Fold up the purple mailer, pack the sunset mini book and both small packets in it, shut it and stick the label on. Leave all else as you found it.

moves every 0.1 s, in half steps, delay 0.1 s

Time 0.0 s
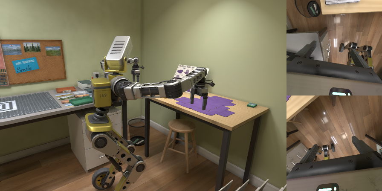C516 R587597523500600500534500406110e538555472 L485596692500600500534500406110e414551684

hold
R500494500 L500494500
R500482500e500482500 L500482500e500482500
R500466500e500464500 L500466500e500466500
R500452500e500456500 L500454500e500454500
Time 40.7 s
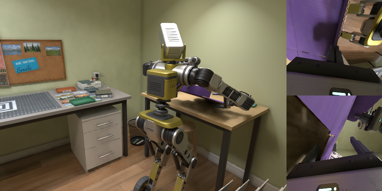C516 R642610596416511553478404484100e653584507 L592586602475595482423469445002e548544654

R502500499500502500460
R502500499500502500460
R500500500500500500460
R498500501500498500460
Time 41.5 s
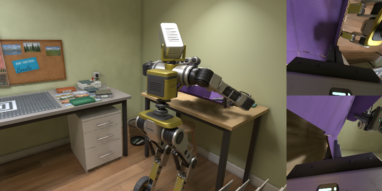C516 R642610596416510553479404484003e653584507 L592586602475595483423470444002e548544653

hold
R508504504504500492500 L503504503
R516506509510500486500 L511512507501502497500
R525508517517502475500 L518522511504502492500
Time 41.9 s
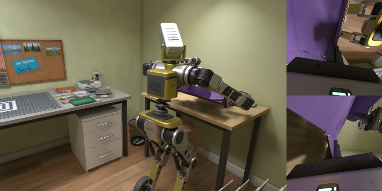C516 R643610597416511553477404483002e653584508 L592587602476595483423470444002e548544653

R532510521523502467500 L524530515507500489500
R537512523527500461500 L529538518508500487500
R539514527530500458500 L530544521509502484500
R538516525531502454500 L530548521509502484500
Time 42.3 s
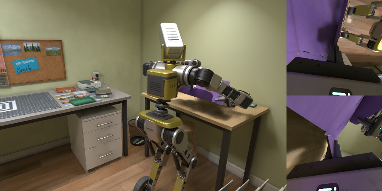C516 R650612601419521555456416468002e654583512 L598594606484598489421480442002e548546653

R535516522533502453500 L530550519511502484500
R532516519533500453500e504492499 L529548518511500484500
R527518516533500453500e504494494 L526548514511500484500
R522518514531500456500 L522546514511502484500
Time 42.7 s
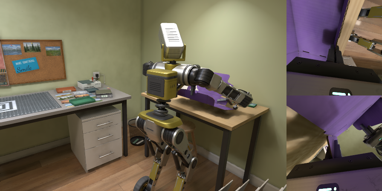C516 R657615606428532562433444452002e654582515 L604605610496600497419495442002e548550653

R516518509530500458500 L518546511511502484500
R511518507526500459500 L515542508510500486500
R508516504525500462500 L512538504508500487500
R503516501521500470500 L508534504509502489500e496510501
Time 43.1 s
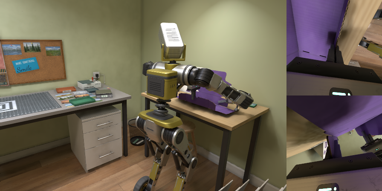C516 R660619608439538570421477443002e654583511 L608614612507600505419509442002e547554653

R500514500517500475500 L505526503508502491500e498504501
R497510499513500481500 L502518499504500494500
R496508499508500487500 L499512498503500495500
R496504501504500492500 L500506500
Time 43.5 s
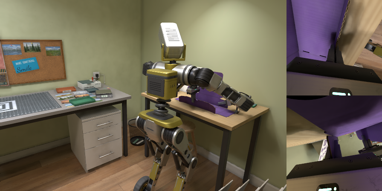C516 R660621607446539574419497442002e653585507 L608620612513599509420516442002e547556653

R498502501
hold
hold
L499486498502500499510
L497470497502500499507
